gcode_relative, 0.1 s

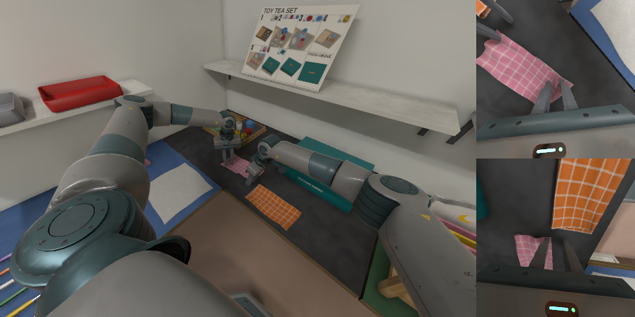R 555 313 778, 2 27 -96, -100 8 0, 34. L 586 484 774, -1 -2 -100, -74 68 0, 24. Base. Head 38 42. Camera 121 55 1380, 58 46 -67, 62 -79 0

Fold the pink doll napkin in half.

T1 G91 G1 X-4.4 Y0.3 Z-0.2
T2 G91 G1 X-1.4 Y1.5 Z0.0 A0.0 B0.0 C0.0 S29.8
